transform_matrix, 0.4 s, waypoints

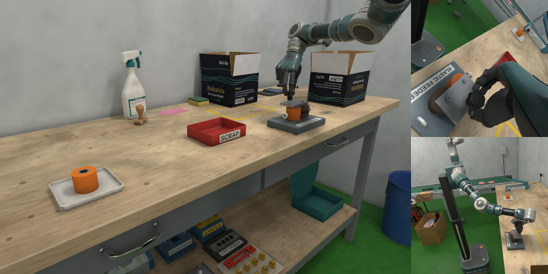R 433 -518 125, 0 1 -100, -8 100 1, 28, tips 15 25 124, 24 67 125, 6 68 126, -10 42 56, -22 42 51. Base. Camera 47 443 317, 60 -72 -35, -77 -63 -2
matrix: -0.997 -0.083 0.004 0.433 -0.083 0.997 0.006 -0.518 -0.004 0.006 -1.000 0.125; gripper: 0.028; thumb: 0.015 0.025 0.124; index: 0.024 0.067 0.125; middle: 0.006 0.068 0.126; ring: -0.010 0.042 0.056; little: -0.022 0.042 0.051
base: 0.000 0.000 0.000

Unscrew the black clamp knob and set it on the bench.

matrix: -0.831 -0.557 0.001 0.435 -0.557 0.831 0.005 -0.518 -0.003 0.004 -1.000 0.127; gripper: 0.013; thumb: 0.015 0.042 0.120; index: 0.023 0.059 0.123; middle: 0.006 0.059 0.123
